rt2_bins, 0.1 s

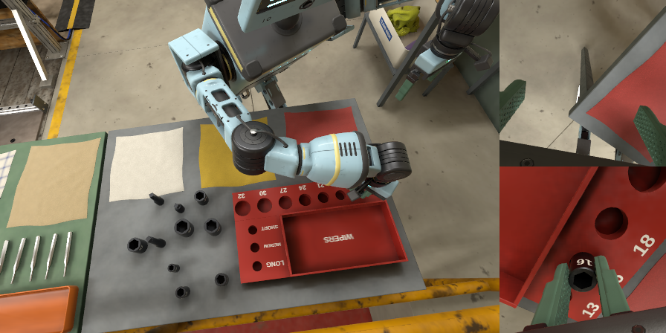R 609 -43 46, -1 1 -100, -95 -32 0, 25. L 477 223 202, 0 0 -100, 0 -100 0, 110. Base. Camera 655 -416 775, -37 18 -91, 55 84 -6

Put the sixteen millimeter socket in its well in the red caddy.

0 128 128 128 128 128 128 169 128 128 128 128 128 128 0 128 128 128
